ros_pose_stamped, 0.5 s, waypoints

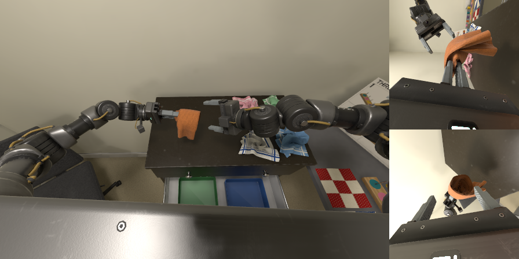R 481 -41 597, 48 70 -52, -53 -24 -81, 93. L 512 93 553, -1 -100 -5, 19 5 -98, 8. Base. Camera 120 2 1052, 54 2 -84, 4 -100 0
right_pose: {position: {x: 0.4814, y: -0.0412, z: 0.5966}, orientation: {x: -0.784, y: 0.384, z: -0.069, w: 0.484}}
right_gripper: {position: 0.0926}
left_pose: {position: {x: 0.5119, y: 0.0933, z: 0.5531}, orientation: {x: 0.073, y: 0.722, z: -0.685, w: 0.062}}
left_gripper: {position: 0.0083}
base: {forward: 0.0000, left: 0.0000, turn_left: 0.000}

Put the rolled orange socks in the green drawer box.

right_pose: {position: {x: 0.4760, y: -0.0099, z: 0.5972}, orientation: {x: -0.747, y: 0.508, z: -0.102, w: 0.417}}
right_gripper: {position: 0.0956}
left_pose: {position: {x: 0.5120, y: 0.0934, z: 0.5532}, orientation: {x: -0.068, y: 0.713, z: -0.694, w: -0.073}}
left_gripper: {position: 0.0050}
base: {forward: 0.0002, left: 0.0000, turn_left: 0.000}
